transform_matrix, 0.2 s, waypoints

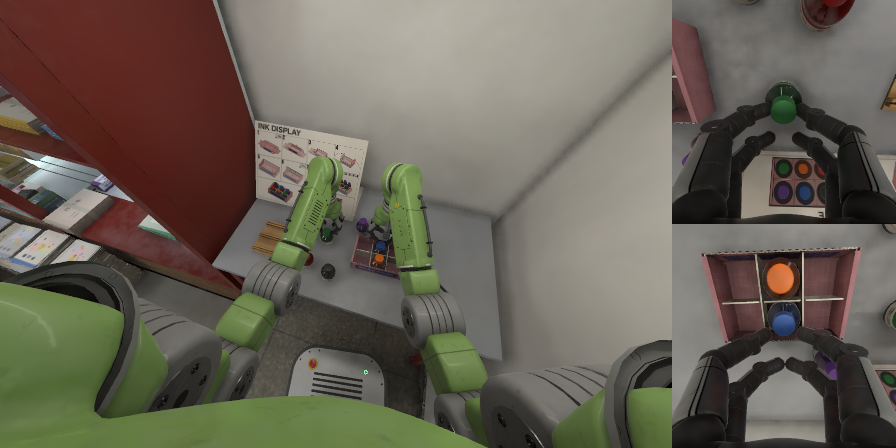R 511 -96 88, 0 0 -100, 14 99 0, 25, tips 18 -20 147, 18 21 147, -18 9 143, -18 -7 143. L 538 96 63, 0 0 -100, 14 99 0, 24, tips 19 19 148, 18 -21 147, -18 -17 147, -18 18 147. Base. Camera 105 9 723, 56 7 -83, 13 -99 0
right matrix: -0.990 0.141 0.001 0.511 0.141 0.990 -0.002 -0.096 -0.001 -0.002 -1.000 0.088; gripper: 0.025; thumb: 0.018 -0.020 0.147; index: 0.018 0.021 0.147; middle: -0.018 0.009 0.143; ring: -0.018 -0.007 0.143
left matrix: -0.990 0.140 -0.003 0.538 0.140 0.990 0.001 0.096 0.004 0.001 -1.000 0.063; gripper: 0.024; thumb: 0.019 0.019 0.148; index: 0.018 -0.021 0.147; middle: -0.018 -0.017 0.147; ring: -0.018 0.018 0.147
base: 0.000 0.000 0.000

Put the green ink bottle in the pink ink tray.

right matrix: -0.990 0.141 -0.002 0.506 0.141 0.990 -0.003 -0.101 0.001 -0.003 -1.000 0.115; gripper: 0.032; thumb: 0.018 -0.024 0.147; index: 0.018 0.023 0.147; middle: -0.018 0.019 0.145; ring: -0.018 -0.018 0.145
left matrix: -0.990 0.141 -0.002 0.538 0.141 0.990 0.001 0.097 0.003 0.001 -1.000 0.062; gripper: 0.010; thumb: 0.019 0.014 0.146; index: 0.018 -0.017 0.146; middle: -0.018 -0.014 0.146; ring: -0.018 0.014 0.146
